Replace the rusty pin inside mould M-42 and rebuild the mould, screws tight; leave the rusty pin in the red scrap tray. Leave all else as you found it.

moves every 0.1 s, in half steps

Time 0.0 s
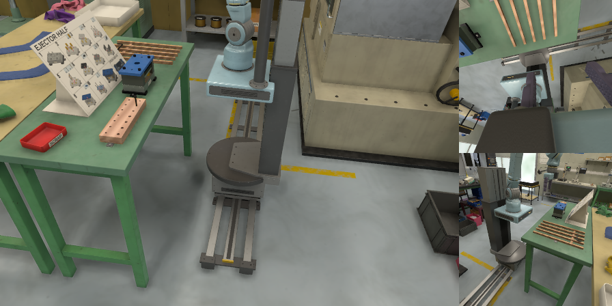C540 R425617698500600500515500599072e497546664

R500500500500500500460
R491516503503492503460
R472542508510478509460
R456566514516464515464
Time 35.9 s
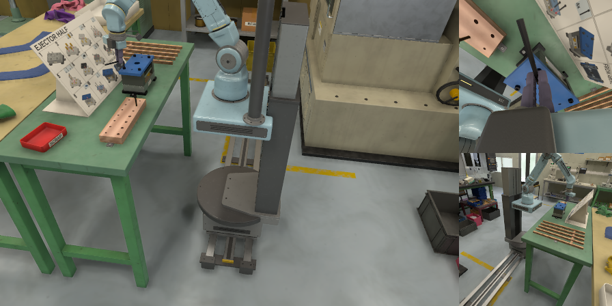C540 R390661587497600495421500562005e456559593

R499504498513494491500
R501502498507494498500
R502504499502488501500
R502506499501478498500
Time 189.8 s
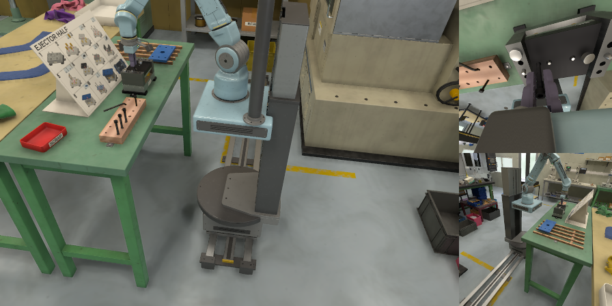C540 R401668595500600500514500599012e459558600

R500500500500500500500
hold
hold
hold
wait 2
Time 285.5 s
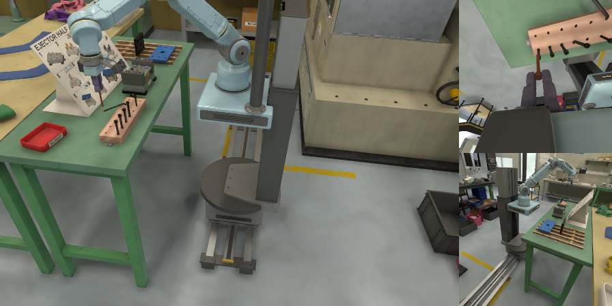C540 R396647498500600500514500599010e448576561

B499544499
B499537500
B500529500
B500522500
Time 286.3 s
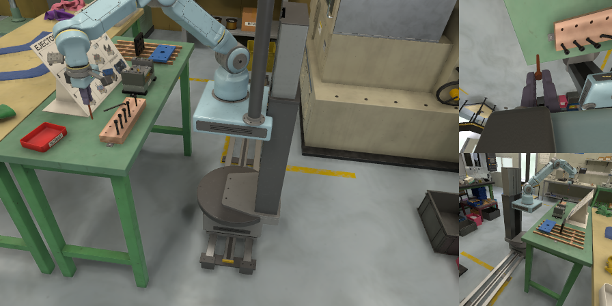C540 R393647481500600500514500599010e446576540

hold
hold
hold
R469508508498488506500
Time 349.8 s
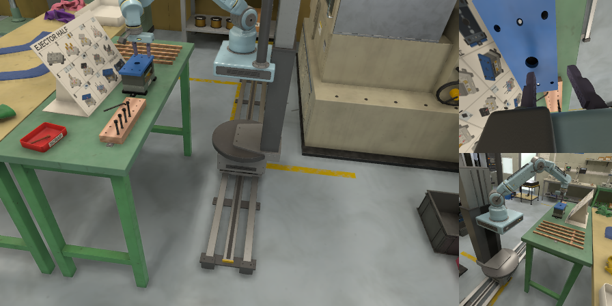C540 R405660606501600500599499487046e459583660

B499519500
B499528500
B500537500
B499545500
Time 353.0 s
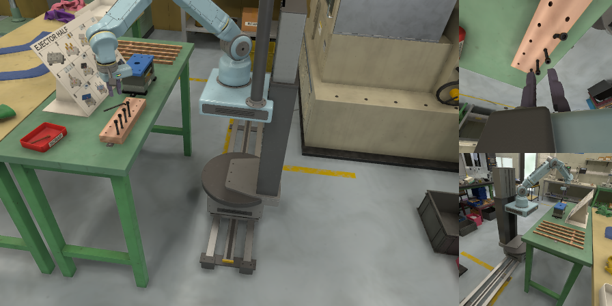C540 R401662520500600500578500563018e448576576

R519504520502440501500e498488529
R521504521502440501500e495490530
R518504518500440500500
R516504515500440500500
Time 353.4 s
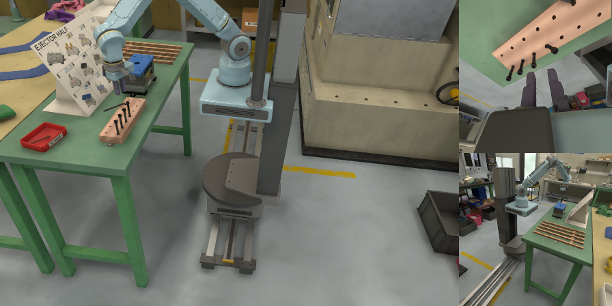C540 R405662524500600500541500591018e448573582

R514508515500446500500
R515516515500452500500
R513532514500472500500
R512542510500490500500
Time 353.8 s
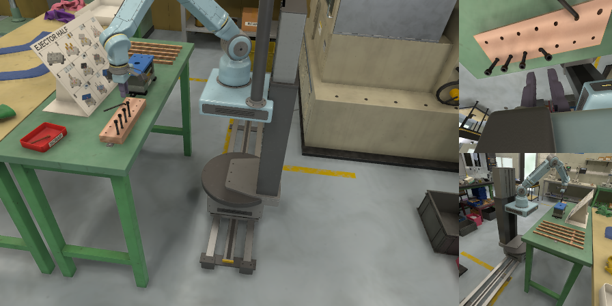C540 R408668527500600500514500599018e447573585

R507530506
hold
hold
R500500500
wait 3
R499502502
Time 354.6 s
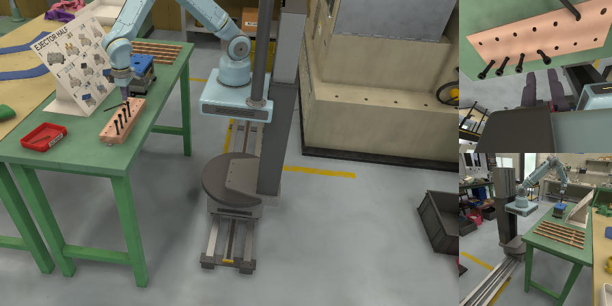C540 R409670528500600500514500599018e446574585

hold
hold
hold
R498504506490500497500
R496508513481500494500
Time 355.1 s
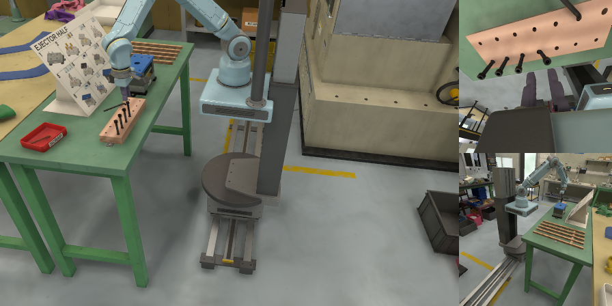C540 R409671528500600497514503599018e445574586

R494508519478500491500
R497508516478500491500
R497510510
R499512502
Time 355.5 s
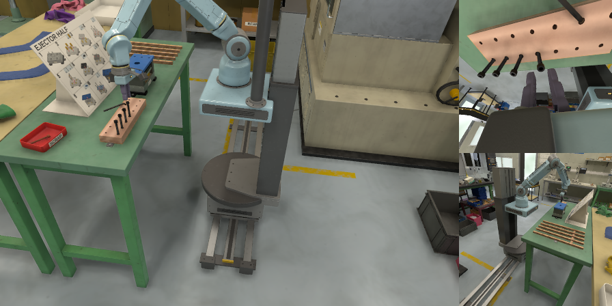C540 R408672531505598484515516598018e442575596

R502514494498500499500
R501516498
R500518500
R502516499
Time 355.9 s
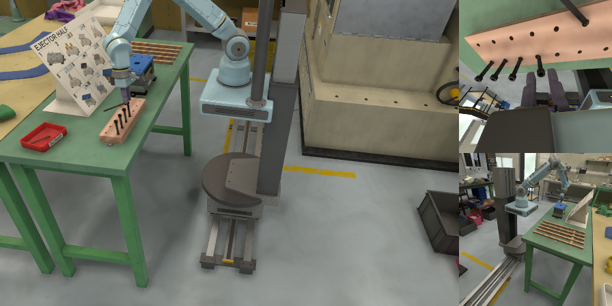C540 R408676531506598482515517598018e440576595

R502510501
R501502504
hold
hold
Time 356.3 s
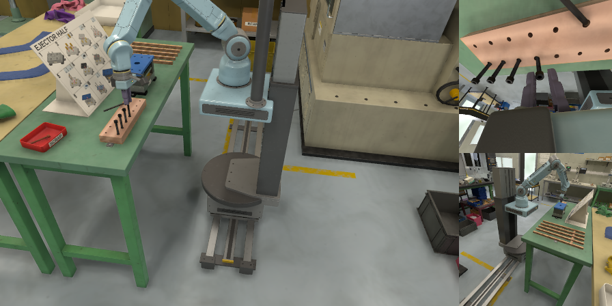C540 R408677531506598482515517598018e440577595

R500500500500500500489
hold
hold
hold
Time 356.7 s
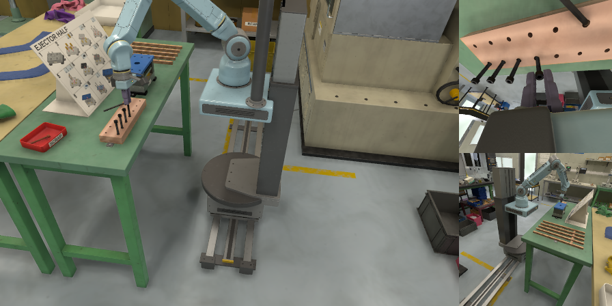C540 R408677531506598482515517598012e440577595

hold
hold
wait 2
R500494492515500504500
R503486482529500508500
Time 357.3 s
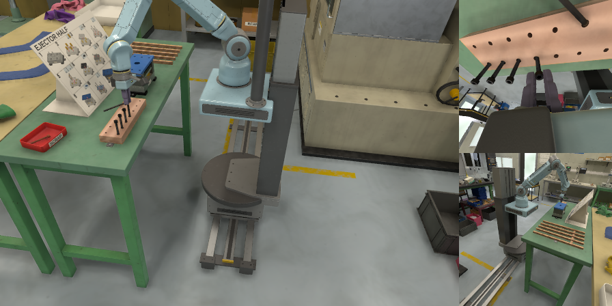C540 R408677531505599487514512598012e441576592

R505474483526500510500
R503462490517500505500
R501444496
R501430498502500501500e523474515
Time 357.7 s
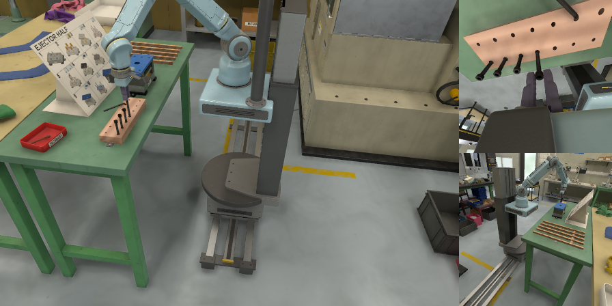C540 R409670528500600501514499599012e447573585

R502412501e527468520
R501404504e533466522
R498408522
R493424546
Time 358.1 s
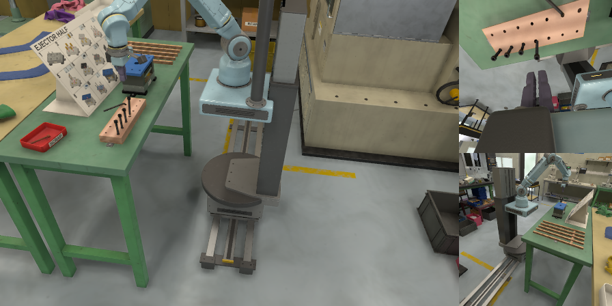C540 R409649530500600501514499599005e454565590

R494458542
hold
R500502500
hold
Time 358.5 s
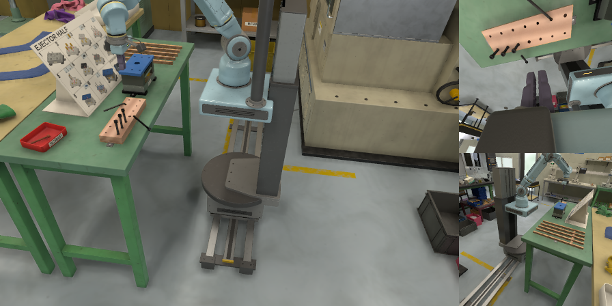C540 R408643535500600501514499599005e457562594

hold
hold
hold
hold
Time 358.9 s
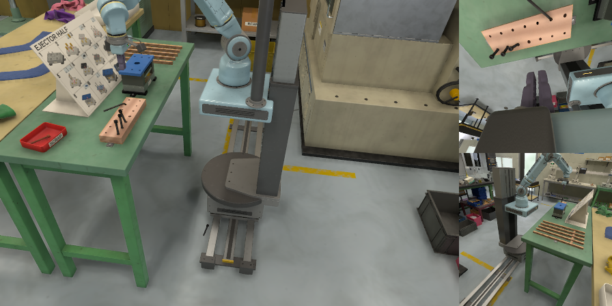C540 R408643536500600501514499599005e457562594

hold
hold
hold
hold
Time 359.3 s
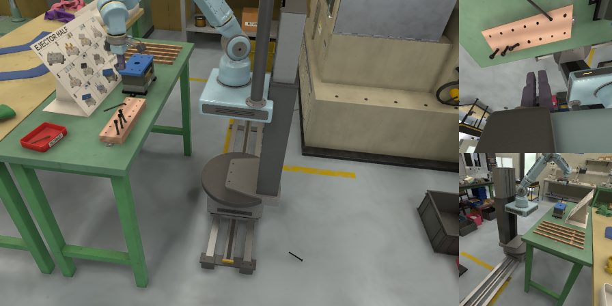C540 R408643535500600501514499599005e457562594

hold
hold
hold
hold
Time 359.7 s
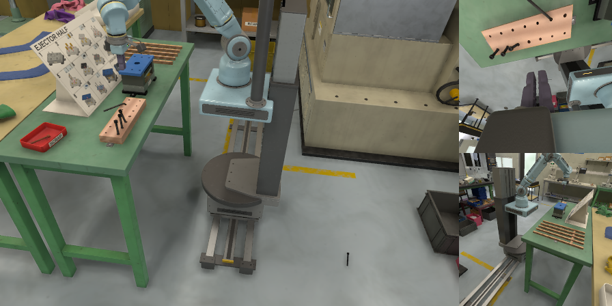C540 R408643535500600501514499599005e457562594

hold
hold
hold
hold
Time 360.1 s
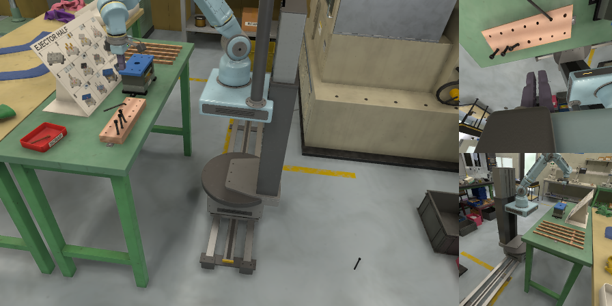C540 R408643535500600501514499599005e457562594

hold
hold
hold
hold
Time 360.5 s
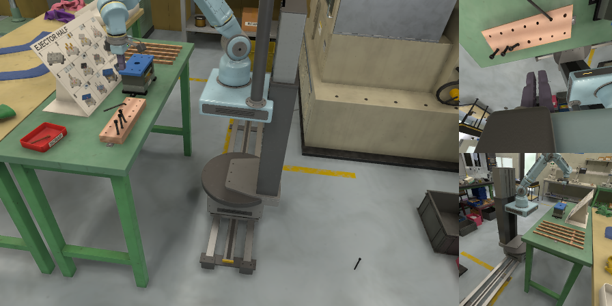C540 R408643535500600501514499599005e457562594

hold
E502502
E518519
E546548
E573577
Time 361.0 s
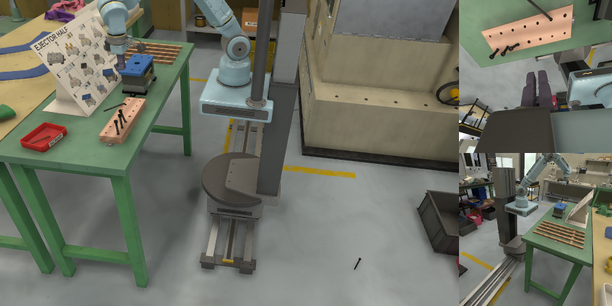C540 R408643535500600501514499599005e457562594

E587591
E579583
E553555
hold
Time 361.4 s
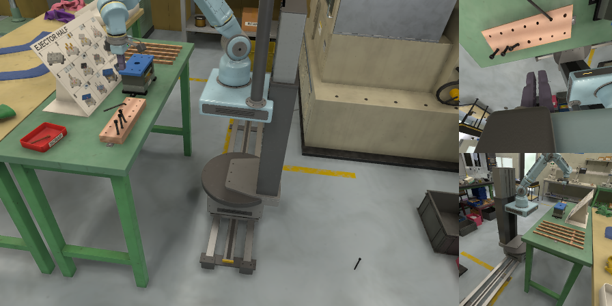C540 R408643535500600501514499599005e457562594

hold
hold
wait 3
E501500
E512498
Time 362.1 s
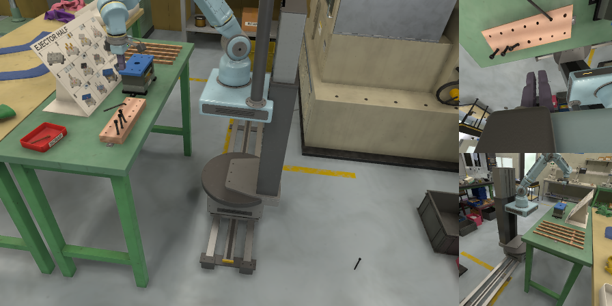C540 R408643535500600501514499599005e457562594

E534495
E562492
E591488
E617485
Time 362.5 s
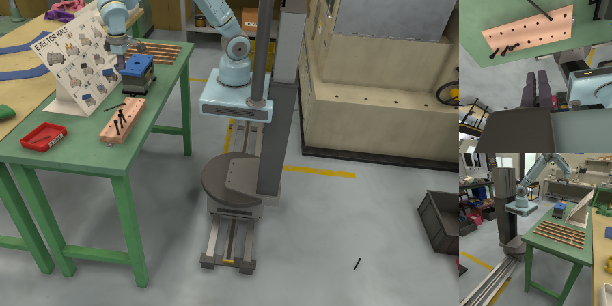C540 R408643535500600501514499599005e457562594

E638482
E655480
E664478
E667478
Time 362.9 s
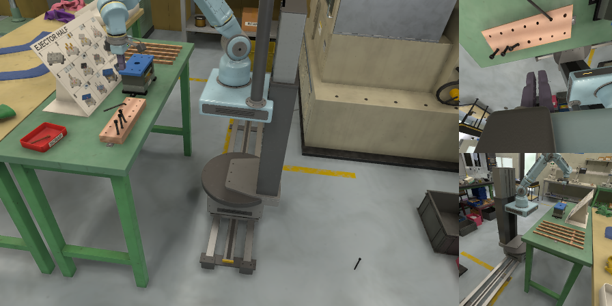C540 R408643535500600501514499599005e457562594

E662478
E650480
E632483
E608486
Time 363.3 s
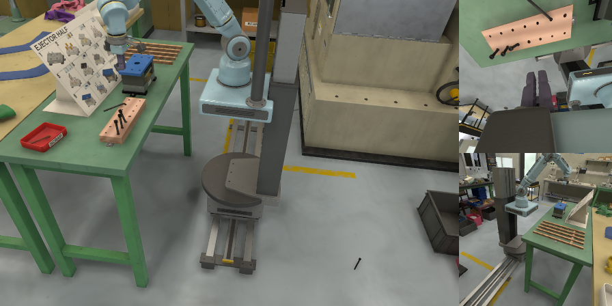C540 R408643535500600501514499599005e457562594

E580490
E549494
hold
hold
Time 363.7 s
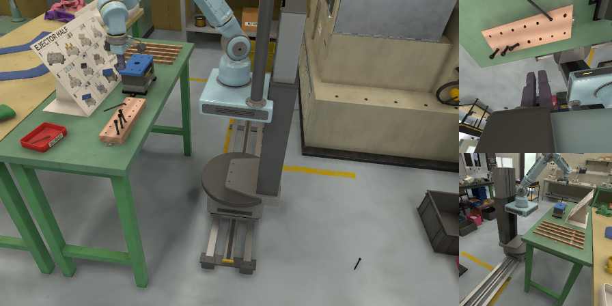C540 R408643535500600501514499599005e457562594

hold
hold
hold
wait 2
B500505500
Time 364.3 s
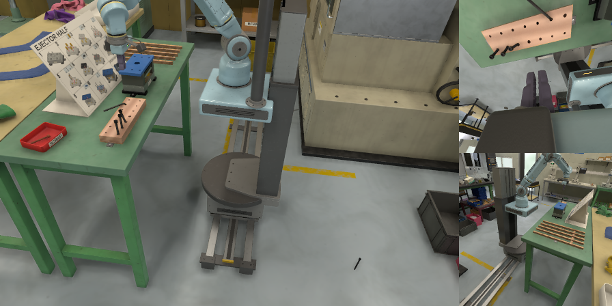C540 R408643535500600501514499599005e457562594

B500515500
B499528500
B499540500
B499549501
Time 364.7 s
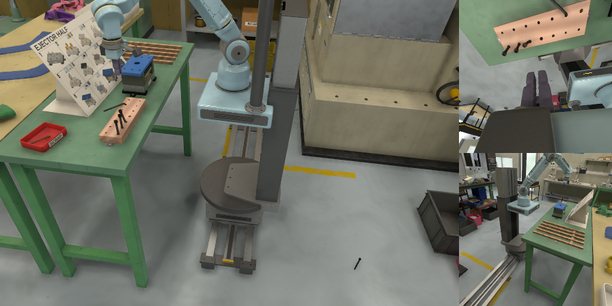C540 R406643522500600501514499599005e455562583

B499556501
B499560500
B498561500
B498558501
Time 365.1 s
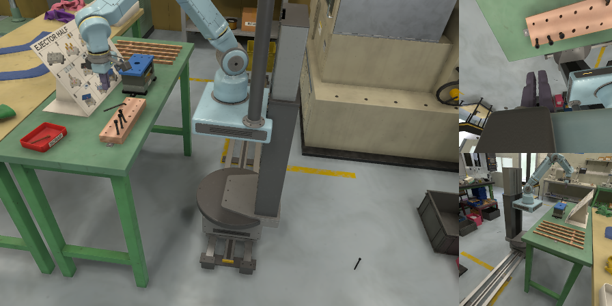C540 R403643495500600501514499599005e452562557

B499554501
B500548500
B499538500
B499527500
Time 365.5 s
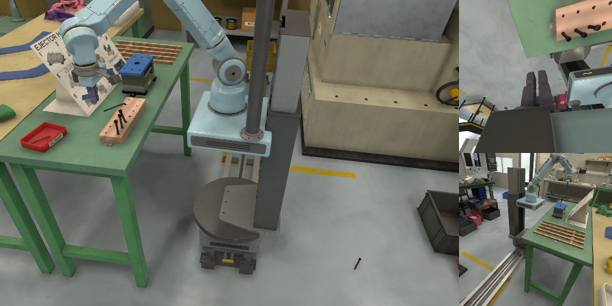C540 R400643476500600501514499599005e449563536

B500515500
B500505501
B500499503
B500499507
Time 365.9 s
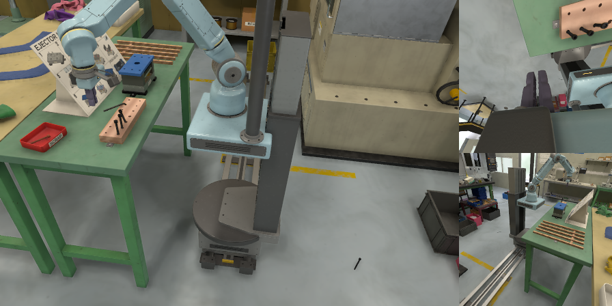C540 R400643473500600501513499599005e449562532

B500500511
B500500515
B500500518
B500501522
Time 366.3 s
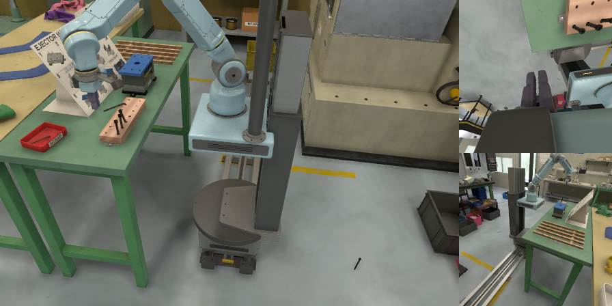C540 R404643468500600501508499600005e450562529

B500501526
B500500530
B500500533
B500500537
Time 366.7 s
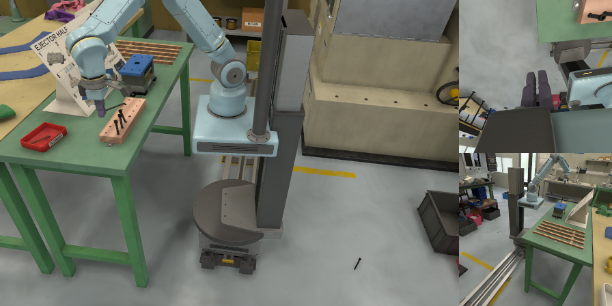C540 R413643457500600501499499600005e452562523

B500500541
B500500544
B500500546
B500500550
